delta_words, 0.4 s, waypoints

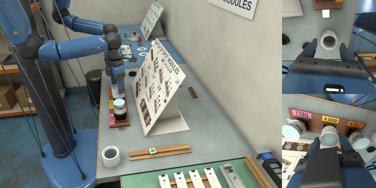R -128 502 814, 0 100 0, -48 0 88, 66. L -172 531 1070, 0 100 0, -100 0 9, 74. Base. Camera 605, -2 56 83, 100 4 0

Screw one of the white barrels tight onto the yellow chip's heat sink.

R left 1 ccw 38 L up 1 tipaway 0 B500500500
